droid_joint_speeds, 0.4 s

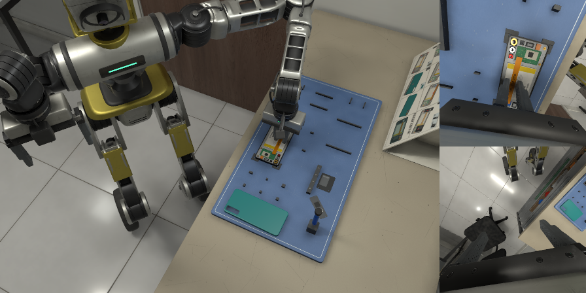R joints 155 36 -120 95 -41 101 -131, 359 -183 381, 0 0 -100, 0 100 0, 110. L joints 73 88 -84 124 -97 81 -13, 320 364 32, 0 0 -100, -76 -65 0, 15. Torso joints 344. Base. Camera 910 -45 1059, -52 19 -83, 40 92 -4

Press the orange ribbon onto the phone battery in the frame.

[0.00, 0.00, 0.00, 0.00, 0.00, 0.00, 0.00, 0.00, 0.01, 0.00, 0.01, 0.00, 0.01, 0.01, 0.00, 1.00, 0.000, 0.000, 0.000, 0.000]
